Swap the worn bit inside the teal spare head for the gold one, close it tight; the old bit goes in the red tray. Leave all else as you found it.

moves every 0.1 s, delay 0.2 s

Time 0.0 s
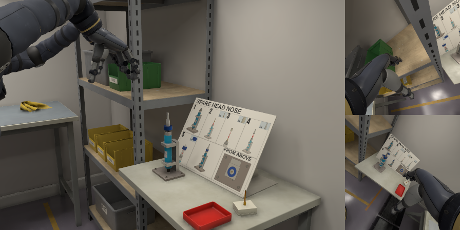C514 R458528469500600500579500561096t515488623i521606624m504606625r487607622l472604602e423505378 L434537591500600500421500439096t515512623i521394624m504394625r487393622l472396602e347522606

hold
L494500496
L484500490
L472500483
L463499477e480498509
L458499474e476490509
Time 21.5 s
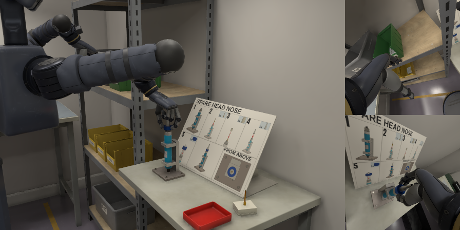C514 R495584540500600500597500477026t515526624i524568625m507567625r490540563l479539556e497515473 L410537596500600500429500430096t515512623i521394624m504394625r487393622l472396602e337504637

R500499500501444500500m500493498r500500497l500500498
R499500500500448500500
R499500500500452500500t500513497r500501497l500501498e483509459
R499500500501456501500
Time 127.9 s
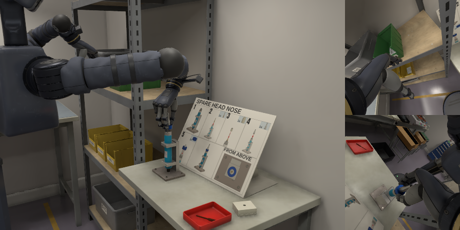C514 R495583540500600500443500418026t515526624i524566625m506567625r490543556l478541551e497521488 L410537596500600500429500430096t515512623i521394624m504394625r487393622l472396602e337504636

R500500501500508500500
R499500501500517500500
R499500500500532500500e501501485
R500500500500545500500t501511497i498494498m500495498
R500500500501550500500
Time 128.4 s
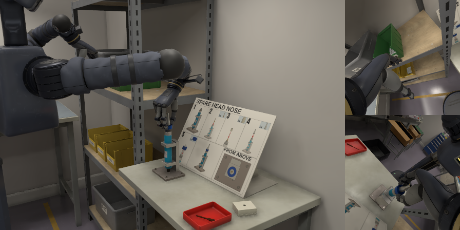C514 R495583540500600500429500429026t515525624i525566626m506566626r490543556l478541551e497522487 L410537596500600500429500430096t515512623i521394624m504394625r487393622l472396602e337504637

R500500500501551500500e499502462
R500500500501551500500t501511497
R500500500501551500500t502513497m500495498
R500500500501551500500i499493498m500494498e491503453
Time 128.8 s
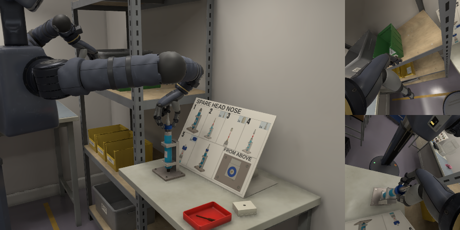C514 R495583540501600500400501496026t515526624i524566625m506566625r490543556l478541551e498523474 L410537596500600500429500430096t515512623i521394624m504394625r487393622l472396602e337504636

R500500500500552500500t502514497
R500500500500552500500
R500500500501551500500e484500459
R500500500501547500500
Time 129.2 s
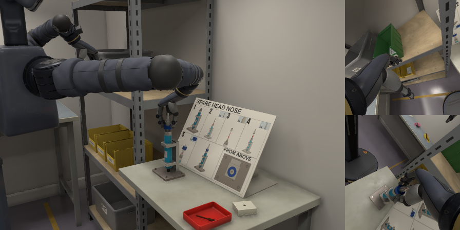C514 R495583540501600499425501567026t515526624i524566625m506566625r490543556l478541551e495524455 L410537596500600500429500430096t515512623i521394624m504394625r487393622l472396602e337504637

R499499500501543500500
R499500500501540500500
R500500500501539501500
R500500500500538501500
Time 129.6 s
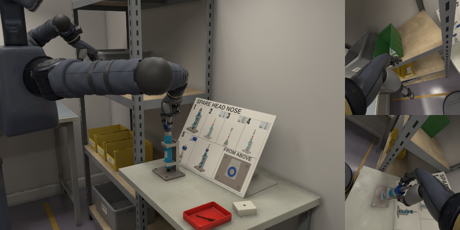C514 R495583540501600500484500599025t514526624i524566625m506566625r490543556l478541551e489524440 L410537596500600500429500429096t515512623i521394624m504394625r487393622l472396602e337504637

R499500500499538500500
R500500500500539500500
R500500501500540500500
R500500500500544500500e513491526
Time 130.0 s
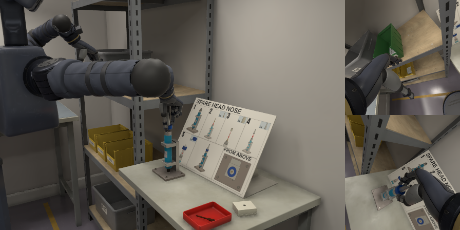C514 R495583540500600500539500592025t514526624i524566625m506567625r490543556l478541551e487525437 L410537596500600500429500429096t515512623i521394624m504394625r487393622l472396602e337504637

R500500500499548500500
R500500501499551500500e518485551
R500500501499552500500
R500499500499552500500t505513497m500493497
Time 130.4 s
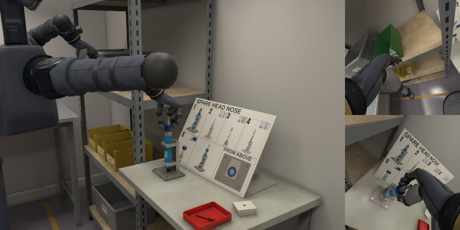C514 R495583540499600501587500549025t514526624i524566625m506567625r490543556l478541551e492522447 L410537596500600500429500429096t515512623i521394624m504394625r487393622l472396602e337503637

R500500500498549500500e509494555
R500500500498531499500
hold
R499499500499502500500
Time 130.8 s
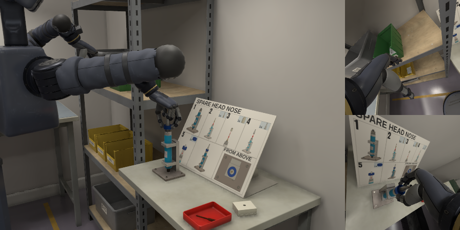C514 R495583540500600501599500485025t515526624i524566625m506566625r490543556l478541551e497518469 L410537596500600500429500430096t515512623i521394624m504394625r487393622l472396602e337504636

hold
Rt502510498i499495499m500495499
R500500501499498501500t500503500i500498500m500498500
R500500500500493500500t500499500i500501500m500501500
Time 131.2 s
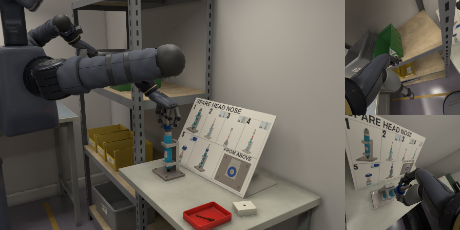C514 R495583540501600501597499476025t516526624i524566625m506566625r490543556l478541551e497518472 L410537596500600500429500430096t515512623i521394624m504394625r487393622l472396602e337504636

R500500500500476500500t500498500i500502500m500502500
R500500500500459500500t500497500i500503500m500503500e493503459
R500500499500451500500t500496500i500504500m500504500
R499500499500449500500t499494500i500505500m500505500r500498504l500499502
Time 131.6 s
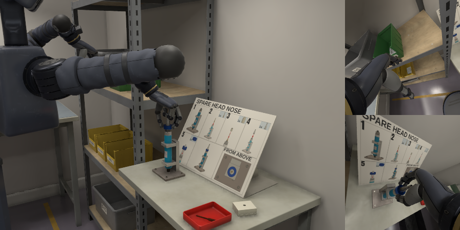C514 R495583541500600500600500500030t516524624i524568625m505569626r490543556l478541551e497518468 L410537596500600500429500430096t515512623i521394624m504394625r487393622l472396602e337504636

R500500499500450500500t500496500i499504500m501504500r500499504l501498505
R500500499500451500500t500498500i499503500r500498507l500499504e482509458
R500500500501454500500
R500499501501458500500m500501500r500500504l500500502
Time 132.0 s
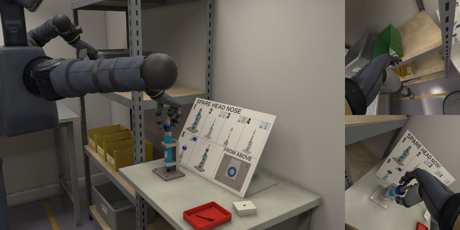C514 R495583540500600499574500568040t515519625i524574625m506574626r490541559l478540555e492523447 L410537596500600500429500430096t515512623i521394624m504394625r487393622l472396602e337504636

R501500500501461501500r500500502
R501500499501462501500r500500502
R501500500501462500500l500500502
R500500500500461500500r500500502
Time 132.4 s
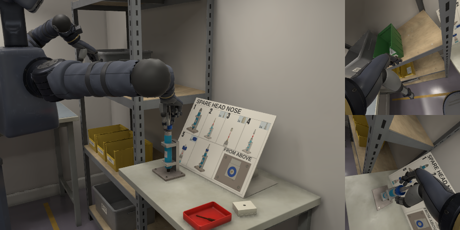C514 R495583540500600500521500598041t515518625i523575625m506575626r490541564l478540557e487525437 L410537596500600500429500430096t515512623i521394624m504394625r487393622l472396602e337504636

R500500500500460500500
R500500500500458500500l501500501e512505522
R500500500500454500500
R500501500500451500500
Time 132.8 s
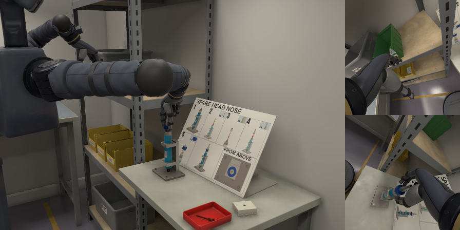C514 R495583540501600500463500593042t515518625i523575625m506575626r490541566l478540559e489525441 L410537596500600500429500430096t515512623i521394624m504394625r487393622l472396602e337504636

R500500501500449500500
R499500501499448500500
R500500501499449500500e510497546
R500500500500449499500e507492545
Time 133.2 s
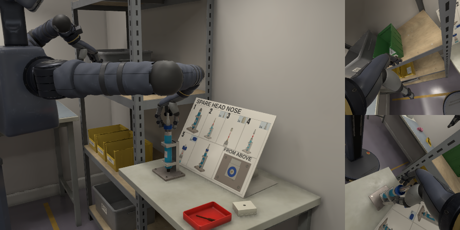C514 R495583540500600501411500545042t515518625i523575625m506575626r490541566l479540559e495527456 L410537596500600500429500429096t515512623i521394624m504394625r487393622l472396602e337504636

R500500500500449499500
R500500499499449499500e502495540
R501500500499448499500
R501500500499448498500e498486533
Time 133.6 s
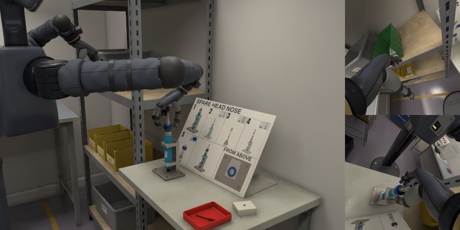C514 R495583540499600502404500471042t515518625i523575625m506575626r490541566l479540559e498526474 L410537596500600500429500429096t515512623i521394624m504394625r487393622l472396602e337504636

R500500500499449498500e496478527
R500499499499454498500e494471520
R500499499499472499500
hold
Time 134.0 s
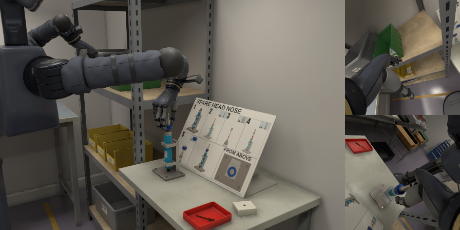C514 R495583540500600501450500413042t515518625i523575625m506575626r490541566l479540559e497521488 L410537596500600500429500429096t515512623i521394624m504394625r487393622l472396602e337504636

R501500499500499500500
hold
Rt500505500i500495500m500494500
hold
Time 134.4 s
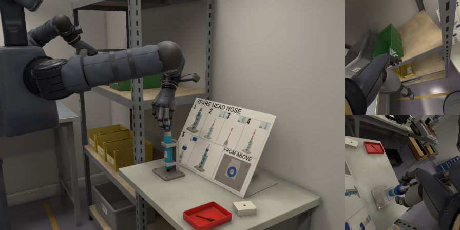C514 R495583540500600500465500406042t515518625i523575625m506575626r490541566l479540559e496516490 L410537596500600500429500430096t515512623i521394624m504394625r487393622l472396602e337504636

R500500500t500505500i500495500m500494500
Rt500505500i500495500m500494500
Ri500495500m500494500
R500500500t499501500i500495500m500497500
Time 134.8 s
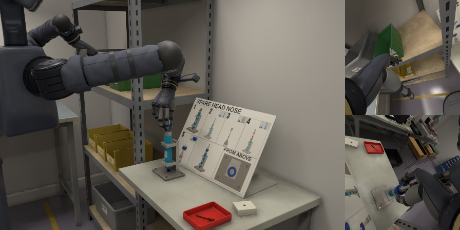C514 R495583540500600500465500406031t516524625i523569625m506569626r490541566l479540559e496516490 L410537596500600500429500430096t515512623i521394624m504394625r487393622l472396602e337504636

Rt500504499i500498499m500498498r500500499
Rt501510498i499497499m500496498r500500497l500500498
Rt501516496i499494498m500493497
Rt501513497i499495499m500494498r500500497l501500497
R500500500500505500500i499493499m500493498r500500497
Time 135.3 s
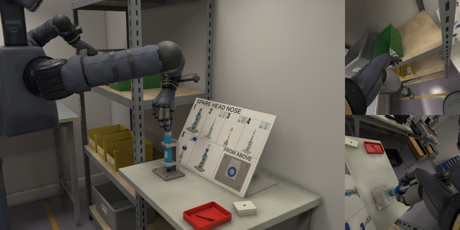C514 R495583540500600500465500406027t515525624i524567625m506566625r490541565l479540558e496516490 L410537596500600500429500430096t515512623i521394624m504394625r487393622l472396602e337504636

R500500500500525500500i499493498r500500497l501501498e501502494
R500500500500545500500r500500497l500500498
R500500500500555500500t501510498i499494499m500494498r500500497l500500498e503506476
R500500500501556500500i499495499l500500498
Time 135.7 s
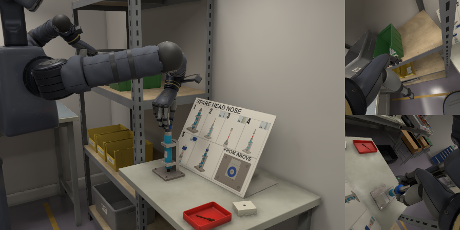C514 R495583540500600500443500418026t515526624i524567625m506566626r490540561l479540555e496517489 L410537596500600500429500430096t515512623i521394624m504394625r487393622l472396602e337504636

R500500500501556500500i499494499r500501497l500501498e501503463
R500500500501556500500t501512497i499493498m499493498l500501498
R500500500501556500500t501514496e495502451
R500500499501556500500t502515496i499493498m500492497r499501499l500501499
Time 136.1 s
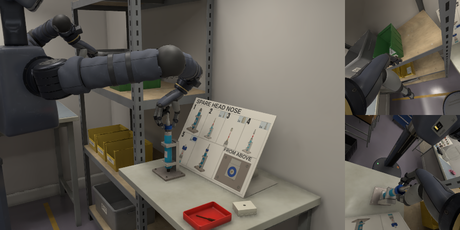C514 R495583540501600500401501487026t515526624i524567626m507566625r490541558l479541553e498519477 L410537596500600500429500430096t515512623i521394624m504394625r487393622l472396602e337504637

R500500499500556500500t501513497m500493498r499501499l500501499e488501449
R500500500500555501500t502515496m500493497
R500500500501551500500r500501499
R499500500501547500500e485501465
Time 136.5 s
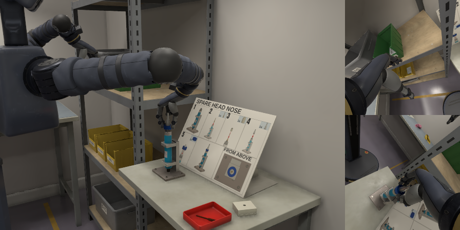C514 R495583540501600499424501565025t515526624i524566625m506566626r490542557l478542551e495520456 L410537596500600500429500430096t515512623i521394624m504394625r487393622l472396602e337504637

R499500500500543500500i499493498
R499500500500539500500
R499500500500537500500e493506485
R499500500500536500500e496509490
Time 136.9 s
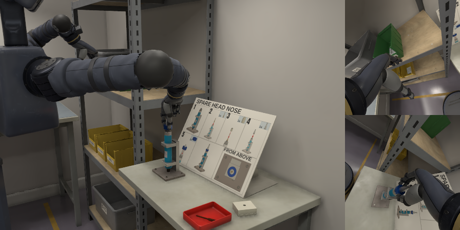C514 R495583540500600500482500598025t515526624i524566625m506566625r490543556l478542551e489520441 L410537596500600500429500430096t515512623i521394624m504394625r487393622l472396602e337504636

R499500500500537499500
R499500500499537499500
R499500500499539500500
R500499500500543500500
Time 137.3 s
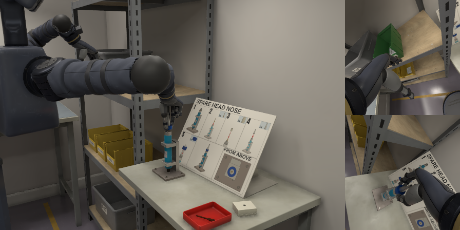C514 R495583540500600500536500593025t514526624i524566625m506566625r490543556l478542551e487523437 L410537596500600500429500430096t515512623i521394624m504394625r487393622l472396602e337504636

R500499500499546499500t504514496m500491497
R500500501499550499500
R500500501499554499500
R500499501499556499500e515488562
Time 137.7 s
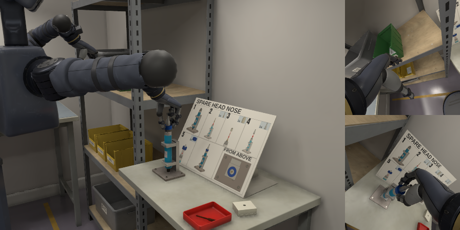C514 R495583540499600501585500553025t515526624i524567625m506566625r490543556l478542551e491520446 L410537596500600500429500429096t515512623i521394624m504394625r487393622l472396602e337504636

R499499501498553500500
R499499501498534499500
hold
R500499500499502500500
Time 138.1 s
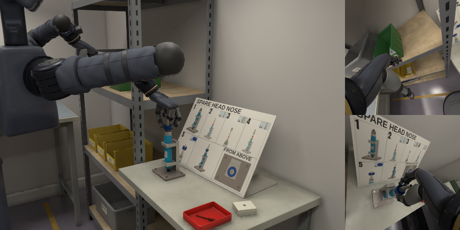C514 R495583540500600501598500480025t515526624i524567625m506566625r490543556l478542551e497516469 L410537596500600500429500429096t515512623i521394624m504394625r487393622l472396602e337504636

hold
Rt502511498i499494499m500494498
R500499501499497500500t500504500i500498500m500498500
R500500501500492500500t500499500i500501500m500501500
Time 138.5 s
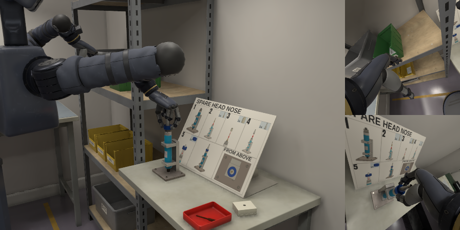C514 R495583540500600501597500475025t516526624i524567625m506566625r490543556l478542551e497517472 L410537596500600500429500430096t515512623i521394624m504394625r487393622l472396602e337504636

R500500500500476500500t500498500i500502500m500502500e497499477
R500500500500459500500t500497500i500504500m500503500
R499500500500451500500t500496500i500505500m500504500
R499500499500449500500t499494500i500506500m500507500r500500503l501498502e486512445
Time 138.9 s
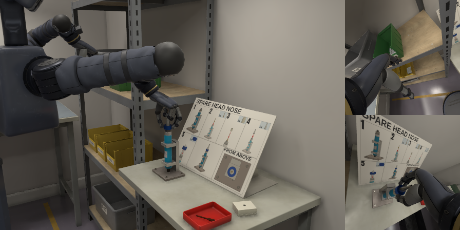C514 R495583540500600500600500500030t516524624i524568625m506568626r490543556l478542551e496516468 L410537596500600500429500429096t515512623i521394624m504394625r487393622l472396602e337504636

R500500499500450500500t499497500m500505500r500499504l500499503
R500500499501451500500r500498507l501498506
R500500500501455500500r500499504l500499504
R501499500501459499500r500500503
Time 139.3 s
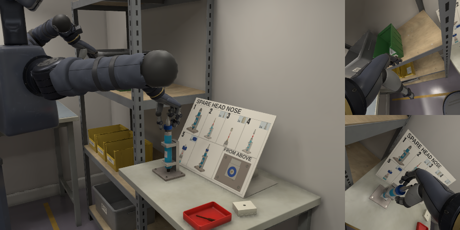C514 R495583540500600499574501568041t515519624i524575626m506575626r490542559l478541553e492521447 L410537596500600500429500429096t515512623i521394624m504394625r487393622l472396602e337503637

R501499500501462500500r500500502l500500502
R501500500501463500500r500500502
R501500500500464500500r500500502e502498505
R501500500500463500500r500500502l500500501
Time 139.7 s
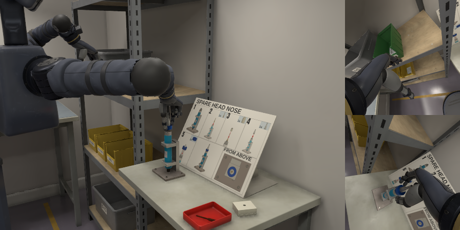C514 R495583540501600500528500596041t515519624i524575626m506575626r490541563l478540557e487524437 L410537596500600500429500429096t515512623i521394624m504394625r487393622l472396602e337503637

R500500500500460500500e508504514
R500500500500457500500r500499501l500500501
R500500500500453500500
R500500501500450500500
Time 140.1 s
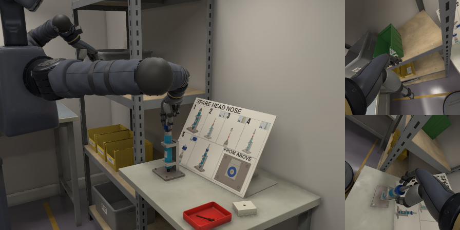C514 R495583540501600500466500594041t515519624i524575626m506575626r490541566l478539559e489525441 L410537596500600500429500430096t515512623i521394624m504394625r487393622l472396602e337504636

R499500501500449500500
R499500500499449500500
R500500500499449500500
R500500500499448500500e508496548
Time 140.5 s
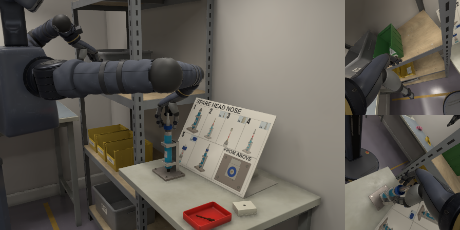C514 R495583540501600501416500555041t515519624i524575626m506575626r490540566l478540559e495526455 L410537596500600500429500430096t515512623i521394624m504394625r487393622l472396602e337504636

R500501500499448499500e504490544
R500500500499449499500
R500500499499449499500e500495536
R500500500499449499500e498492529
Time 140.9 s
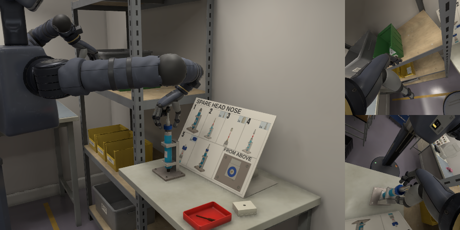C514 R495583540500600501404500472041t515519624i524575626m506575626r490540566l478540559e498524474 L410537596500600500429500429096t515512623i521394624m504394625r487393622l472396602e337503637

R500500500499449499500e496483525
R500500500499452499500e495479520
R501499499500470499500
R500499499500489499500
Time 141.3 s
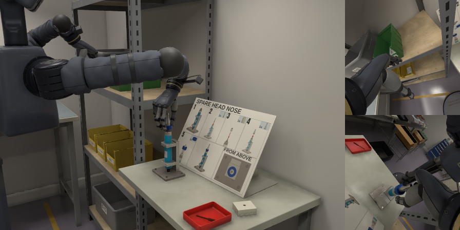C514 R495583540500600501449500414041t515519624i524575626m506575626r490540566l478540559e497520488 L410537596500600500429500429096t515512623i521394624m504394625r487393622l472396602e337504636

hold
hold
Rt500504500i500495500m500495500
R500500501t500505500i500494500m500494500
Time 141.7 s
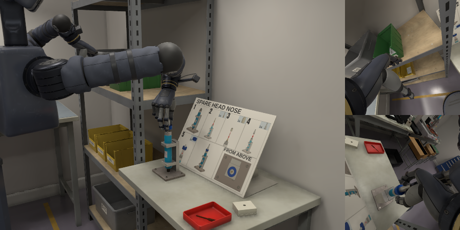C514 R495583540500600501465501406041t515519624i524575626m506575626r490540566l478540559e496517490 L410537596500600500429500430096t515512623i521394624m504394625r487393622l472396602e337504636

Rt500505500i500494500m500494500
Rt500504500i500494500m500494499
Rt500504500i500494500m500494500
Rt500501500i499499500m500499500
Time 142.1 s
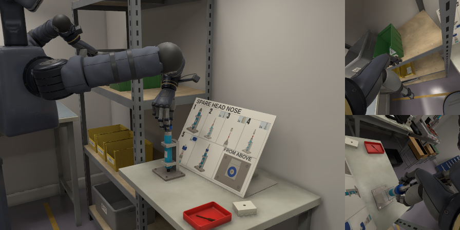C514 R495583540501600500465501406030t515524624i524569626m506569626r490540566l478540559e496517490 L410537596500600500429500430096t515512623i521394624m504394625r487393622l472396602e337504636

Rt501505499i499497499m500498499r500500499
Rt501511497i499495498m500495497r500500497l501500498
R500500500500504500500t501515496i499492498m500493497
R500500500500523500500i499492498r500500497l501501497
R500500500500544500500i499491498m500492498r500500497e502504486
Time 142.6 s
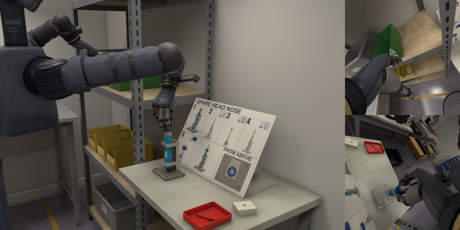C514 R495583540501600500464501407026t515526624i524568626m506567625r490540564l479540558e496517490 L410537596500600500429500430096t515512623i521394624m504394625r487393622l472396602e337504636

R500500500500554501500t502514497r500500497l500500498
R500500499501556501500t502511497i499493498m500494498r500500497l500500498e502504468
R500500499501556500500t503513497i498492498m500493497r500500497l500500498
R500500500500556500500t503514496l500501498
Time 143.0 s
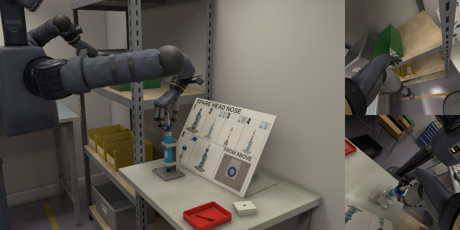C514 R495583540500600500416500446026t514526624i524567626m506566626r490540561l479540555e497519485 L410537596500600500429500430096t515512623i521394624m504394625r487393622l472396602e337504636

R500500500500556500500r500501497l500501498e496503454
R500499499501556500500l500501498
R500500499501556500500e488501448
R499500499501555500500i499492498r500501499l500501498
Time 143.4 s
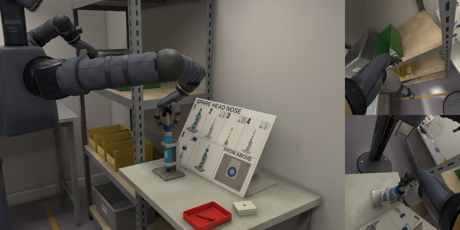C514 R495583540501600499404501527026t515526624i524567625m507566625r490540558l478541553e497521468 L410537596500600500429500430096t515512623i521394624m504394625r487393622l472396602e337504636

R499499499501551500500
R499499499501547499500e485501465
R499500500500543499500m499493498r499502499
R499500500500540499500
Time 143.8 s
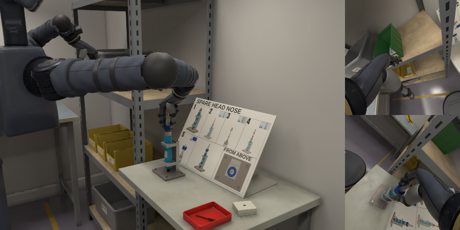C514 R495583540500600500451500587026t514526624i524567625m507566625r490541556l478542551e492522447 L410537596500600500429500429096t515512623i521394624m504394625r487393622l472396602e337504636

R499500500501537499500
R498500500501536499500e495506490
R498500500500536500500
R499500500499537500500
